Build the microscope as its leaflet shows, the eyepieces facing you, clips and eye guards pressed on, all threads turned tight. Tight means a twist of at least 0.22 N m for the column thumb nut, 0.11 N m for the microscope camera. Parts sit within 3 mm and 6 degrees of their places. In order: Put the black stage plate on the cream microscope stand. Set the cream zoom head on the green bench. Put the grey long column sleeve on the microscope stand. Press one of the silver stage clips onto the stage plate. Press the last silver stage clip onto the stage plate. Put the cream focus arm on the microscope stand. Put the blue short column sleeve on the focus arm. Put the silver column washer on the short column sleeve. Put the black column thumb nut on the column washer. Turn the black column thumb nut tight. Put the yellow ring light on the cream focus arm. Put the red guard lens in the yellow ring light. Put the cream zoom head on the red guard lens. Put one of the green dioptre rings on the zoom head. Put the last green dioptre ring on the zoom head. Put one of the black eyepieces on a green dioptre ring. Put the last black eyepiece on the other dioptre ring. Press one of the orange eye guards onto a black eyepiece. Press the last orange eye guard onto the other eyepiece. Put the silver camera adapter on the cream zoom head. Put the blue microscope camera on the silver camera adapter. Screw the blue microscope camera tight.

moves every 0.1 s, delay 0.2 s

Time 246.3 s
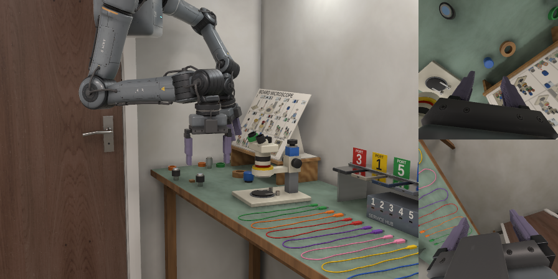C509 R504573600500600500403500477094e424528639 L531585784522597513538479590059e499465828

L492515541496482502500
L492515540496482501500e486498507
L492515542497482500500e488497506
L492515542497482499500
L492516542497481498500
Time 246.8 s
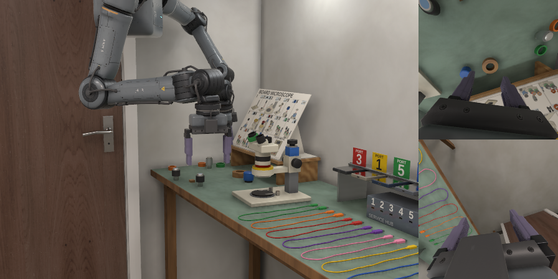C509 R504573600500600500403500477094e424528639 L527594807515598511504488599059e487464834

L492516542497481498500
L492515542497482498500
L492515542497482498500
L492516541498481498500
L492516541498481498500e502510497
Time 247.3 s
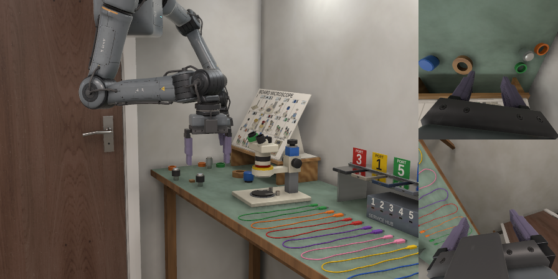C509 R504573600500600500403500477094e424527639 L522603831514598511469494595059e481466836

L492518543497483498500
L492521545498485499500
L492524540499488499500
L495526530499492499500
L497525519
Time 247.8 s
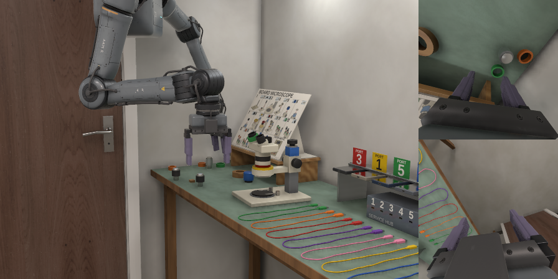C509 R504573600500600500403500477094e424528639 L518613855513599511440499580059e482473834

L501522508
L501515502
hold
hold
hold
